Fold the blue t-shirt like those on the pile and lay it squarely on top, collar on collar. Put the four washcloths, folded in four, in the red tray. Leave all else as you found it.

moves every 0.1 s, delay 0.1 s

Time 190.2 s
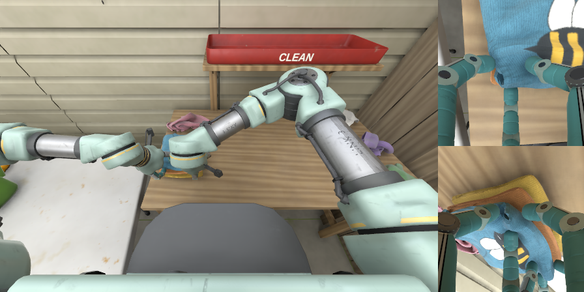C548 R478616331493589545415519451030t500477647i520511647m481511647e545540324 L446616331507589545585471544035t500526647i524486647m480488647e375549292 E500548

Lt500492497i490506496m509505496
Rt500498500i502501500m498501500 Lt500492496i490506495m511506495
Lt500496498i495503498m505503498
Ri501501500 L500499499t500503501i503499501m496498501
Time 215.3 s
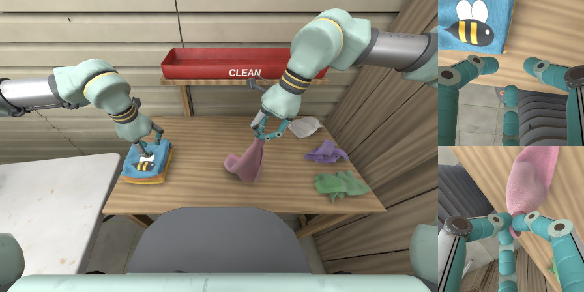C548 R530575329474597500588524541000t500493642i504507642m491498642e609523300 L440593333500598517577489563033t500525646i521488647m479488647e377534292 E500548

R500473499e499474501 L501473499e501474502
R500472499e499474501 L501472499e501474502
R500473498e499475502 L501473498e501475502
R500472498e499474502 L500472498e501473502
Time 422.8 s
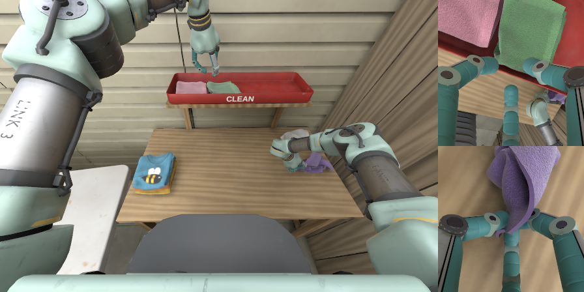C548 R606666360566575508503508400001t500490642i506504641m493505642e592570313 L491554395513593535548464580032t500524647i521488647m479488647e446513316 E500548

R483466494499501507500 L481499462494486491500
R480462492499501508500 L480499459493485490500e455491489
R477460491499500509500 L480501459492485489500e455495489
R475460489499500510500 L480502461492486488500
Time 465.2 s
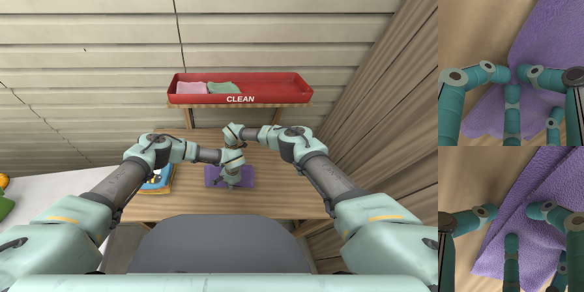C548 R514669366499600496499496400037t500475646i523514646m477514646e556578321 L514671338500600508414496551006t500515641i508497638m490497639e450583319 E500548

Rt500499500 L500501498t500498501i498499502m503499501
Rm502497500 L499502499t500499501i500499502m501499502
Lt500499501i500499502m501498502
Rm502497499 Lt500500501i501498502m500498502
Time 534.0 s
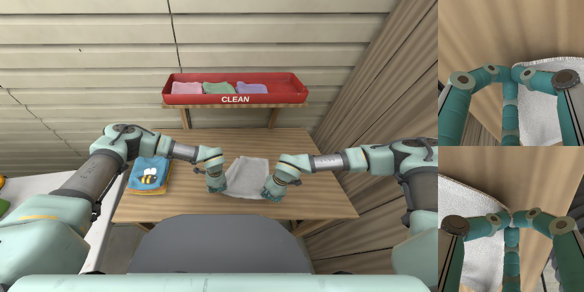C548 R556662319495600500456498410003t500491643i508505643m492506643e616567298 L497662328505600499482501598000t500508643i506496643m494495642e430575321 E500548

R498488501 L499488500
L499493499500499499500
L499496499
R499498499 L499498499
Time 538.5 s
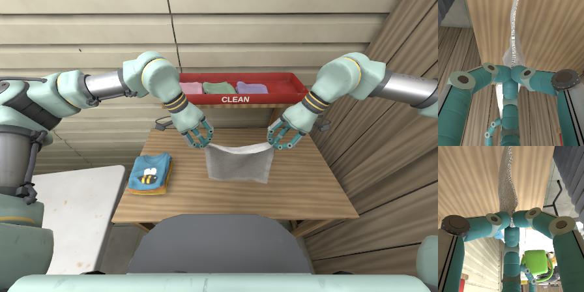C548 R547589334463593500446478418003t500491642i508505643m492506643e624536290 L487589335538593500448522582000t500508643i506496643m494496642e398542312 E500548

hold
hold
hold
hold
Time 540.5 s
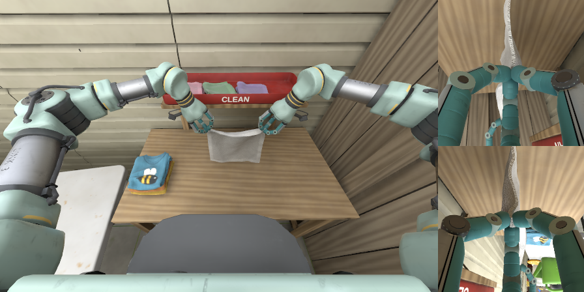C548 R547603365462592514446490417003t500491642i508505643m492506643e614543301 L487603366537592513448509585000t500508643i506496643m494496642e407549317 E500548

R500531479499500500500 L499532479499500500500
R499529475498500500500 L499529475
R499526471 L499527471498500500500
R499525468498500500500 L499525468498500500500
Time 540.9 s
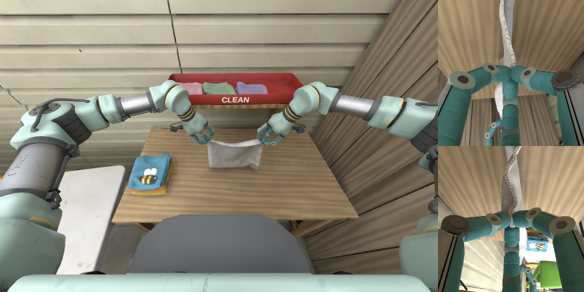C548 R547614359462592513446490417003t500491642i508505643m492506643e616548300 L486614360537592512448510585000t500508643i506496643m494496642e405556316 E500548

R499523466498500500500 L499523467498500500500
R499523466498500500500 L499523466498500500500
R499523467498500500500 L500522467497500500500
R499523467497500500500 L499523467497500500500
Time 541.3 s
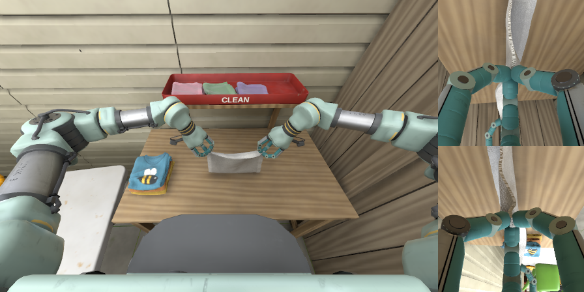C548 R547622349462592511446488417003t500491642i508505643m492506643e620552296 L486622350537592510448512585000t500508643i506496643m494496642e401561314 E500548

R499523468497500500500 L499523468497500500500
R499522468497500500500 L499523468
R499522468497500500500 L499523468498500500500
R499522467 L499523467497500500500
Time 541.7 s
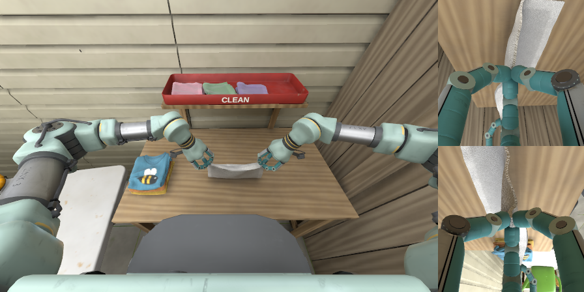C548 R547630339462592508445485417003t500491642i508505643m492506643e623556292 L486630340537593507448514584000t500508643i506496643m495496642e399566311 E500548

R499523467497500500500 L499523468497500500500e496514495
R500523467497500500500e505510493 L499523468496500500500
R499523468495500500500 L499523468496500500500
R499522469495500500500 L500522468495500500500
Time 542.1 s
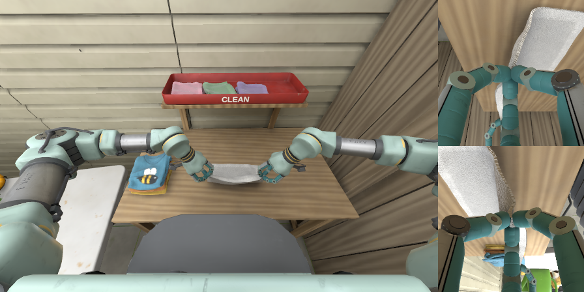C548 R547637329462592505446483418003t500491642i508505643m492506643e625560289 L486637330537593504448517584000t500508643i506496643m495496642e397570310 E500548

R499520471494500500500 L499520470494500500500
R499518473495500500500 L499518473495500500500
R499514478496500500500 L499514479496500500500
R499510483497500500500 L499511484497500500500
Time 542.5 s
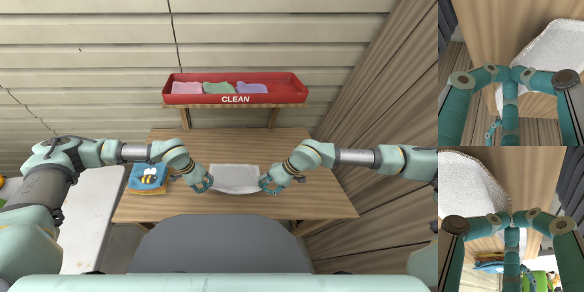C548 R547644320462593500445478419003t500491642i508505643m492506643e626563288 L486644320537593499448522582000t500508643i506496643m495496642e396576308 E500548

R499506490 L500506490
hold
hold
hold
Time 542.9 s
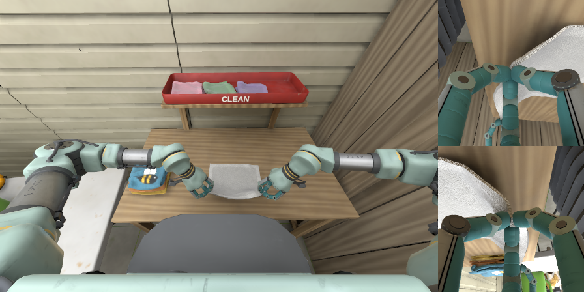C548 R547646317462593498445476420003t500491642i508505643m492506643e626565287 L486646317537593497448524582000t500508643i506496643m495496642e396578307 E500548

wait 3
R501497501499500500500 L500497502499500500500
R503495505 L501495505
R505493510497499500500 L502493511498500499500
R505491514496499499500 L503492516497500499500
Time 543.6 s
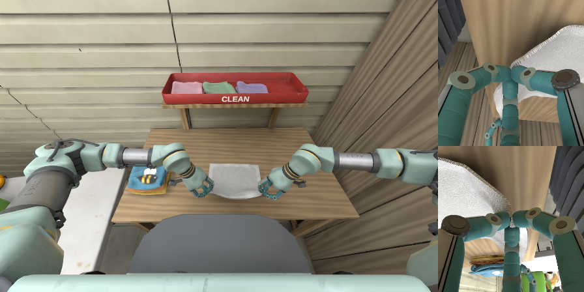C548 R547646317462593497446475420003t500491642i508505643m492506643e626564287 L486646318537593496448524582000t500508643i506496643m495496642e397578307 E500548

R504492519496499499500 L503493522496500499500
R502494523496500500500 L502494526496500500500
R501495526497500500500 L501496528497500500500
R499496527497500500500 L500496529497500500500
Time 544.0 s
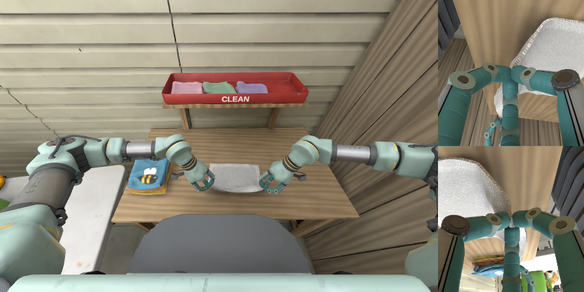C548 R549644323463593493446472420002t500491642i508505643m492506643e625563290 L487644324538592492448528581000t500508643i506496643m495496642e399576309 E500548

R499497527497500500500 L500497529497500500500
R499498526497500500500 L500498529497500500500
R500501525497500500500 L499501528497499500500
R500504525497500500500 L500504527497499500500
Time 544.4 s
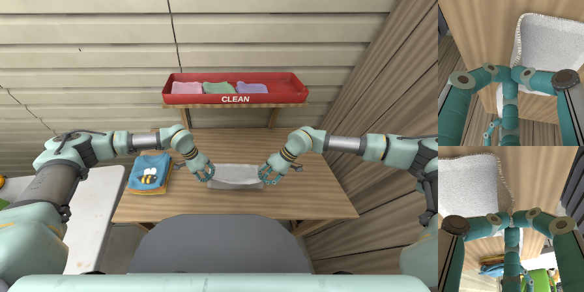C548 R549643332463592489446469422002t500491642i508505643m492506643e620563294 L487644334537592489448531580000t500508643i506496643m495496642e403575311 E500548

R500508524497500500500 L499508527497499500500
R499511524497500500500 L500511527497500499500
R499514523496500500500 L499514526497500500500
R499516522 L500516525497500500500
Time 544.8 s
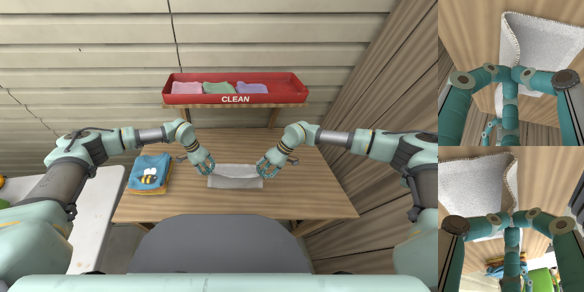C548 R549646340462592486447466423002t500491642i508505643m492506643e615565299 L487646343537592485447534578000t500508643i506496643m495496642e408576314 E500548

R500517521497501499500 L500517524497500500500
R500517520497501499500 L500517522497500500500
R500517520 L499517521498500500500
R500518519498500500500 L499518520498500500500
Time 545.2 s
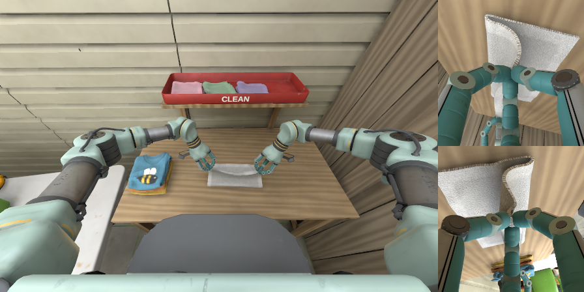C548 R549651347463591482446463424002t500492642i508505643m492506643e608568304 L488652351537591482448537577000t500508643i506496643m495496642e415578316 E500548

R499520518498500500500 L499520520498500500500
R499520517498500500500 L500521520498500500500
R499520515498500500500 L500520517
R500518513 L500518514499500500500
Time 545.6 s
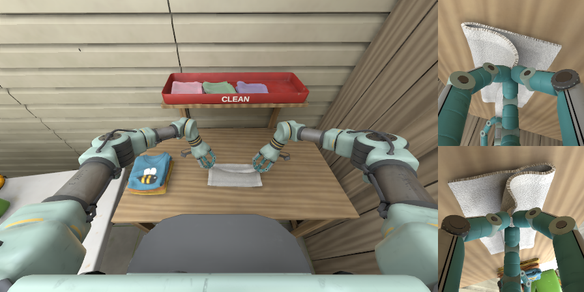C548 R549658353463590480446461425002t500492642i508505643m492506643e600573308 L488658358537590479448539576000t500508643i506496643m495496642e424582317 E500548

R500515510499500500500 L500514510499500500500
R500511506 L499511507
R499506503
Lm529518471
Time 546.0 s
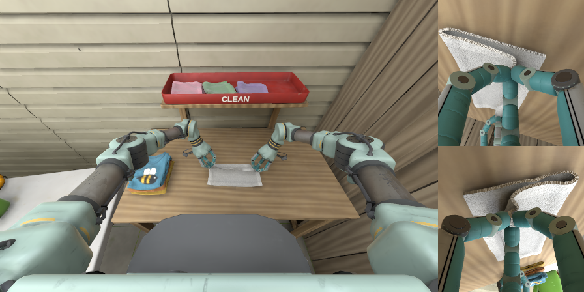C548 R549664357462590478446459426002t500492642i508505643m492506643e593578311 L488664362537590477448541575000t500508643i506496643m495496642e433584318 E500548

hold
hold
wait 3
L500499498
hold
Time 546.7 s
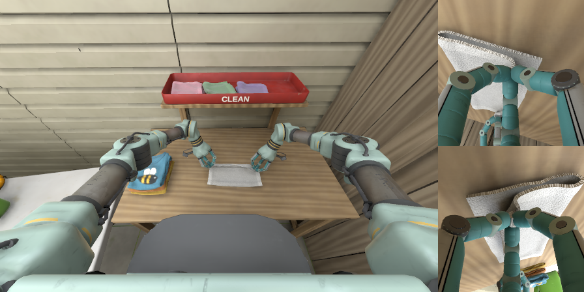C548 R549665358462590478446460426002t500492642i508505643m492506643e592579311 L488665363537590477448541575000t500508643i506496643m495496642e434585318 E500548

hold
hold
R499498500 L499498498
R500498501i469482471m530481472 L499497499t500477484i470518471m528517473
R500498502499500500500t500523484 L499497500t500480487i473516476m525515478
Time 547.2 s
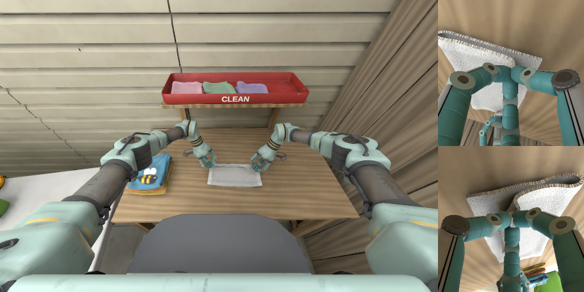C548 R549665358462590478446460426002t500492642i508505643m492506643e592579311 L488665363537590477448541575000t500508643i506496643m495496642e435585318 E500548

R500498502t500521486i472483475m528482476 L499497500t500483490i476514480m522514482
Rt500517489i475485479m524484480 L499497500t500488494i482511487m516510489
R499498501t500516491i477486482m522486483 Lt500490495i485509489m513508491
R499498500501500500500t500511494i483490488m517489489 L499497499t500494497i489507493m509506494
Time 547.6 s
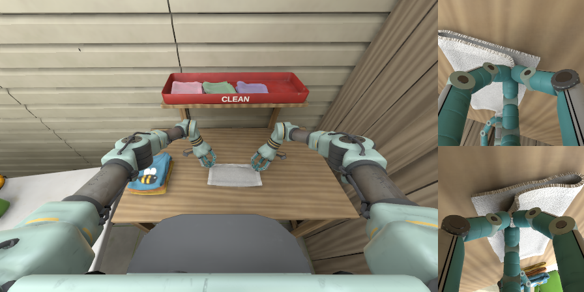C548 R550665359462590477446459426003t500491643i508505643m492506643e590579312 L488665364537590477448541575000t500509643i507496644m494496643e436585318 E500548

R500498500t500499500i497498498m503497498 L499497499t500502501i500500499m498499500
R500497499t500492503i507504502m493503503 Lt500508503i508496502m491495503
R500497499t500489503i510506502m490505503 L499497499t500509502i509495502m490494503
R500497500t500489503i510507503m489506503 L498497499t500510502i511494502m489494503
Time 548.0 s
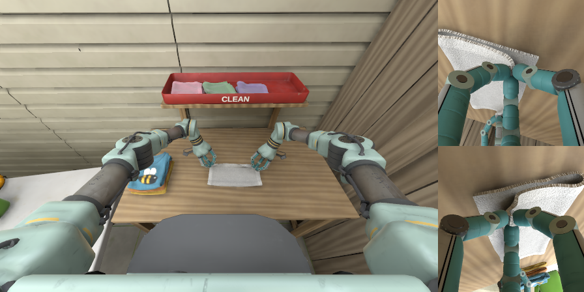C548 R550665360462590478446459426007t500488644i510505644m491506644e590579312 L488665364537590477448541575005t500512645i509495645m492495644e436585318 E500548

R500497500i507504502m493504502 L498497499501500500500t500505500i505497501m494497501
R500496499501500500500 L498497498t500504500i504497500m495497500
Rt500497500i503502500m497501500 L498497498t500503500i503498500m496498500
R500496498 L499496498t500504500i504498500m496498500
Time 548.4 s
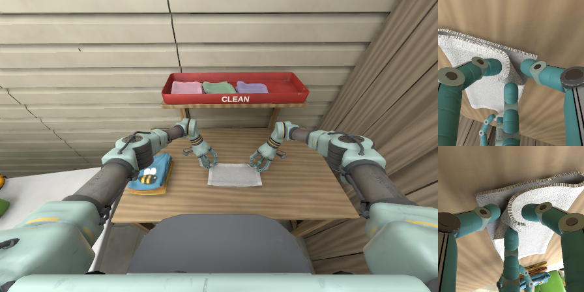C548 R550664360462590478446459426029t500477647i519511647m481511647e590579312 L487664364537590478448540575026t500521646i518490647m482490646e436584318 E500548

R500496499 L499496498
hold
hold
hold
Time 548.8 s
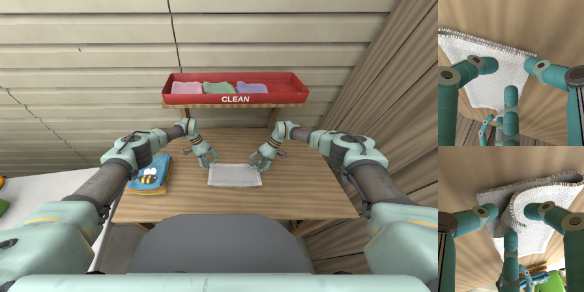C548 R550664360462590479446460426033t500475647i521513647m479512647e591578312 L487664365537590478448540575034t500525646i522488647m478488646e435584318 E500548

hold
hold
hold
R499498497
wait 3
R501495499502500499500 L498495497502500500500
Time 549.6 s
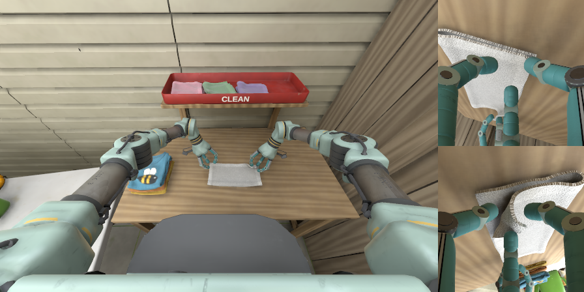C548 R550664360462590479446460426033t500475647i522513647m479512647e591578312 L487664365537590478448540575034t500525646i522488647m478488646e435584318 E500548

R502492499t500498500i501501500m499501500 L497492498503500501500t500501500i501499500m499499500
R505487500504500498500 L494487498504500502500
R506482500505500497500t500498500i502501500m498501500 L492483498505500502500t500502500i502499500m498499500
R507478501507499497500m498501500 L491478498506499503500
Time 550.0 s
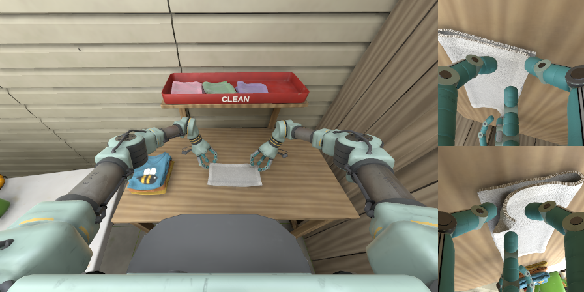C548 R551661360463591481446463425036t500474647i522513647m478513647e593577311 L486662365536591481447537577036t500526646i522487647m477487646e432583318 E500548

R506476501507497496500t500498500i502501500m498501500 L492475497507498504500t500502500i502499500m498499500
R505474502508495496500 L493474495508496505500
R504474502508493495500t500498500i502501500m498501500 L494474492509494506500t500502500i502499500m498499500
R503473502508492496500e506477501 L495474488510492506500m499499500
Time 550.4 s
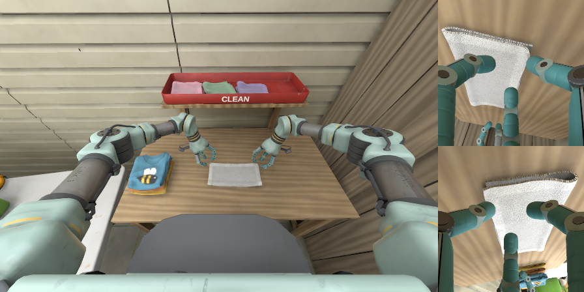C548 R553654362468594488447471420040t500472647i524514647m476514647e599571310 L484654364532594489444528578040t500528646i524486647m475486646e423578318 E500548

R502474502508491495500t500498500i502501500m498501500 L496474486510491506500t500502500m499499500
R501475502508491496500t500499500 L496476484509492505500i501499500
R500478501507492496500t500499500 L497478484508493505500m499499500
R500482501506494497500 L498483486506494504500
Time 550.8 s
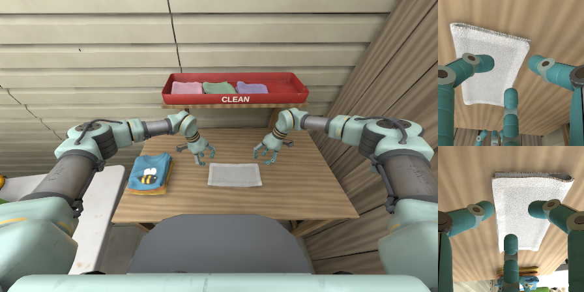C548 R554647363473596493454481413044t500470647i526515647m474515647e602563310 L482647361526596502435516575043t500530646i526485647m474485646e414572317 E500548

R500487500504495498500 L499487488504495503500
R500492500 L500492492
R500495499501499499500
L500497498501500500500
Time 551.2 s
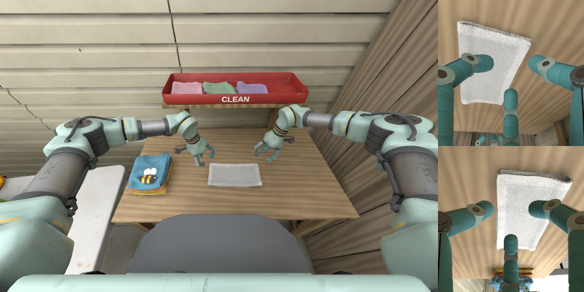C548 R555643364476597496458486410044t500470647i526515647m474515647e603559309 L482643358523597508431510572044t500530646i526485647m474485646e410568317 E500548

hold
hold
L499499498500500500500
R497499499500499500500 L502499497
R493499499 L507499495500499501500
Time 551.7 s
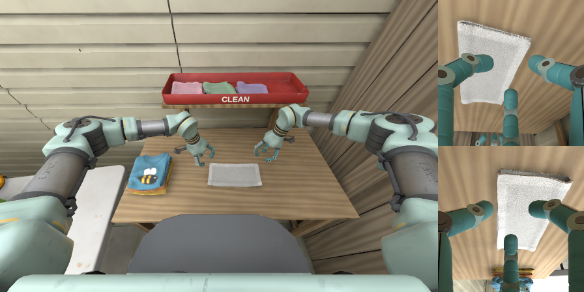C548 R555643363476597497458487410044t500470647i526515647m474515647e603559309 L482643358523597509431510572044t500530646i526485647m474485646e410568316 E500548

R486499500501497499500 L515499491500499502500
R479499500501496498500 L522500487500498502500
R473500501501494497500 L529500484499497503500
R468501501501493496500 L534502481499496503500e530499510
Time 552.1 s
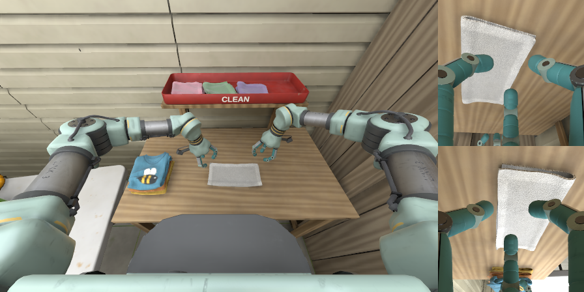C548 R551643364477597496460487409044t500470647i526515647m474515647e601559311 L486643356521597509430509571044t500530646i526485647m474485646e413568318 E500548

R466503502501493496500 L536503480499496504500e534500510
R465505501501493496500 L536505480500496504500
R467506501501493496500 L535506480500495504500
R469507501501492496500 L533508481500495504500
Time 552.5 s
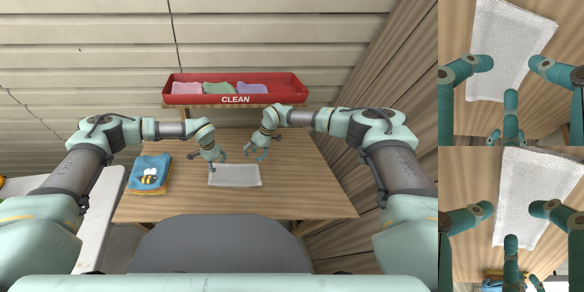C548 R541644365482598496467490406044t500470647i526515647m474515647e592559315 L497644350517598509427507568044t500530646i526485647m474485646e423568321 E500548

R471508501501492496500 L531508482500495504500
R472509501501492496500 L529509484499495504500
R475510500501492495500 L526510485500496503500
R477511500502492495500 L524512486499496503500
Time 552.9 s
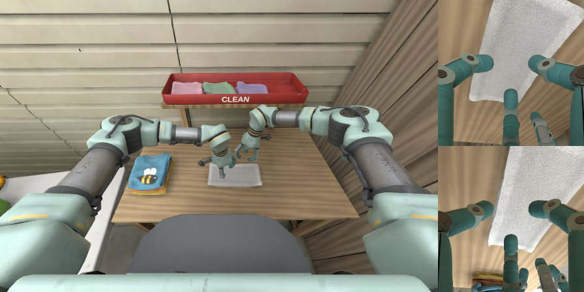C548 R532647366486599495475492404044t500470647i526515647m474515647e583561319 L507647345512599509423504564044t500530646i526485647m474485646e434570322 E500548

R480512500502492496500 L521513488500496504500
R481513500502493496500 L519513489500495504500
R484514500501493496500 L517514490500495504500
R486515499501493496500 L514514491500495503500
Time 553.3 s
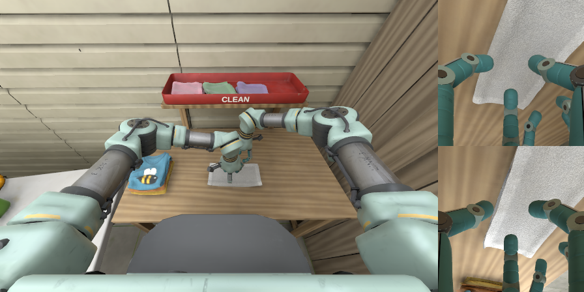C548 R525652366492600496483494402044t500470647i526515647m474515647e574563321 L515652341508599509420501560044t500530646i526485647m474485646e444573322 E500548

R489515499501492496500 L511515493499496504500
R491516499501492496500 L508516494499496504500
R493516499501493496500 L506517496499496504500
R496518499501494497500 L503518497
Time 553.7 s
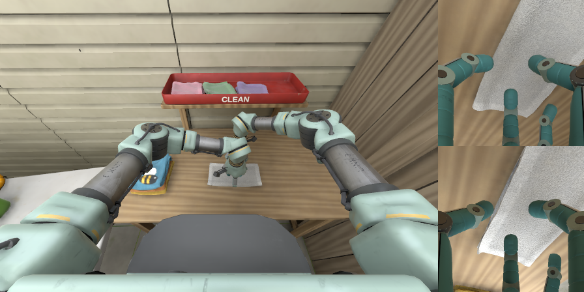C548 R521657366496600496491496401044t500470647i526515647m474515647e567566322 L519657339503600508417498556044t500530646i526485647m474485646e451576321 E500548

R498519499501496498500 L502519498
R499521498 L500521499501499501500
R499520498 L500520499
R500516498 L499517499
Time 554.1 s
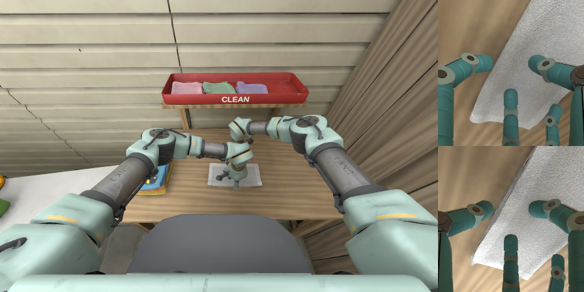C548 R520664367499600496496496400044t500470647i526515647m474515647e562571322 L520664338500600508416496554044t500530646i526485647m474485646e455580320 E500548

R500511498 L499511498
R500505499 L499505499
hold
hold
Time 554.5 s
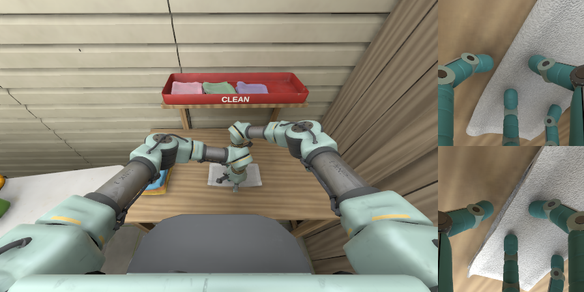C548 R521668367499600497496497400044t500470647i526515647m474515647e561574321 L519668338500600509416495553044t500530646i526485647m474485646e456583318 E500548

hold
L500499499
R500500498 L500500499
L500501499
R500501498 L499502499
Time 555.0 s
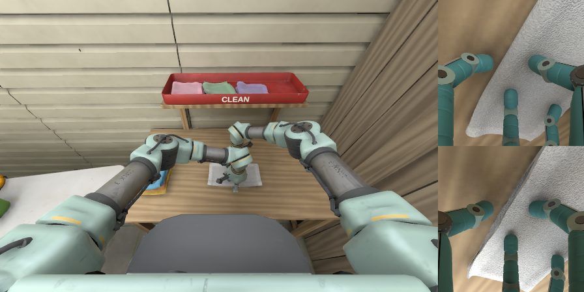C548 R521669367499600497496497400044t500470647i526515647m474515647e561575321 L520669338500600509416495553044t500530646i526485647m474485646e456584318 E500548

L499502499
L499503499
R499500498m499501500 L499503499
hold
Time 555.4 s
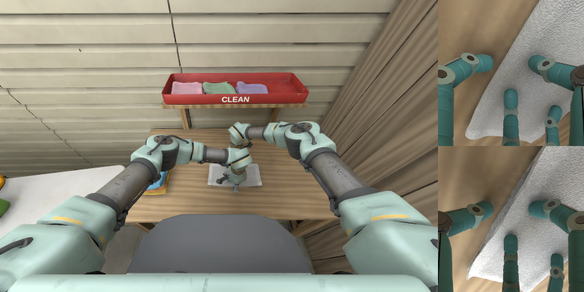C548 R521669367499600497496497400044t500470647i526515647m474515647e560575321 L520670338500600509416495553044t500530646i526485647m474485646e456584318 E500548

R499501498
hold
Rt500504500i496498500m503499500 Lt500497501i496502500m502502501
Rt500507498i491495497m508495497 L499501500t500496501m503502501
Rt500503500i497499500m502499500 Lt500499500i499501500m501501500
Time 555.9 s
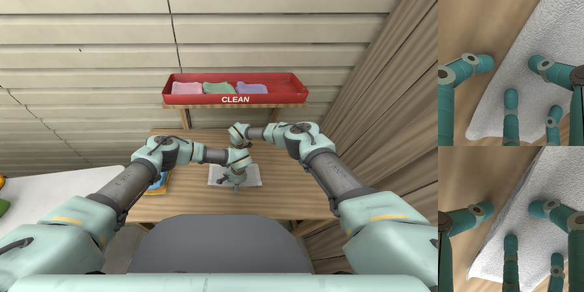C548 R520669367499600497496497400041t500472647i525514647m475514646e560575321 L520670338500600509416495553042t500529647i525486647m474485646e456585318 E500548

R500500499t500507498i491495497m508495497 L499502499t500487495i485509494m516509494
R501500500t500514495i483490492m517490493 Lt500476489i472516484m528516484
Rt500503501i498498501m502499501 L499501498499500500500t500468482i463521472m538521473
Ri502500503m499501503 L499500498t500475485i472516477m530516477
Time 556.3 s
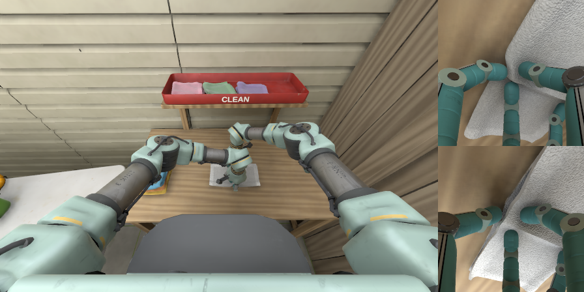C548 R520670367499600496496496400016t500483643i513508642m486508642e560576321 L520671339500600509416495553004t500514641i506496639m491495639e456585318 E500548

R500499499t500505499i494496498m506496498 Lt500483491i485511489m518510488
R500500498t500498501i504502503m496501503 L499500499t500488495i491507495m513507494
Ri505502503 L500501499t500490496i494506497m510505496
Ri508504504m493503504 Lt500491497i496504500m507503499
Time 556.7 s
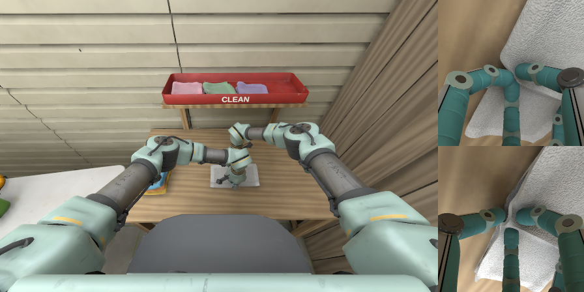C548 R521670367499600497496497400017t500482645i514508644m486509645e560576321 L520671339500600508416495553001t500514643i503497638m493497639e456585318 E500548

R499501498i507504503m493503503 Lt500492498i499502502m505501500
Ri507503502m493503502 L499502499t500495499i502500503m502500501
Rm493503502 Lt500496499i503500503m501500501
Rt500504500i500500501m500499501 Lt500497500i503500503m500500502
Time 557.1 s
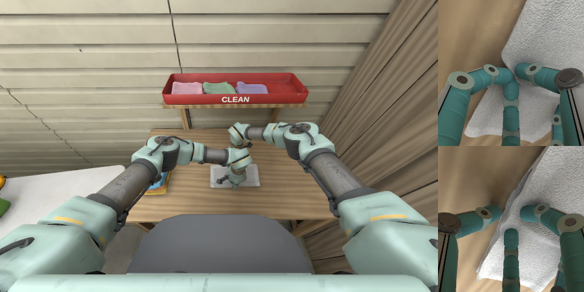C548 R520670367499600497496497400025t500479647i518510646m483510646e560576322 L520670339500600509415495553003t500513645i504496641m492495642e456585318 E500548

Rt500507497i492496497m508495497 L499502499t500499500i504499503m498499502
Rt500503500i498499501m502499501 Lt500502501i507498504m496498503
Rt500507497i491495496m508495496 L499502499t500504501i509497503m494497503
Rt500512494i485492491m515491491 Li508497503m493497503
